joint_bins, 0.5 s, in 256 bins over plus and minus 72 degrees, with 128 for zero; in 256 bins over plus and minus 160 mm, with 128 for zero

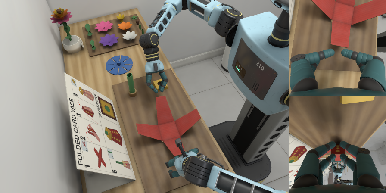R joints 106 78 -116 120 119 -54 -146, 410 -189 105, 6 61 -79, -100 10 0, 9, tips 18 -13 131, 19 13 131, -19 13 131, -19 -13 131. L joints 87 61 -95 108 -69 64 -134, 443 154 85, -5 -50 -87, -99 -8 11, 13, tips 19 14 109, 19 -14 109, -19 -55 128, -19 57 128. Torso joints 600. Base. Camera 622 430 882, -14 -60 -78, -95 31 -7

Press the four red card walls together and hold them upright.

128 126 123 127 128 133 125 22 128 128 128 128 128 128 128 128 128 128 128 128 124 128 127 126 127 125 116 30 128 128 128 128 128 128 128 121 127 128 135 127 128 128 128 128
